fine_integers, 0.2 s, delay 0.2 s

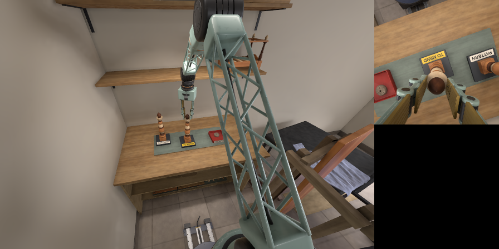R 908 -3 324, 0 0 -100, 47 88 0, 44. Base. Camera 64 191 934, 76 -17 -63, -22 -98 0
90831,-321,32374,7680,30461,-16,4400,0,0,0

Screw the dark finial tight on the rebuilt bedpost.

90846,-311,32360,4875,31033,-20,3071,1,0,0
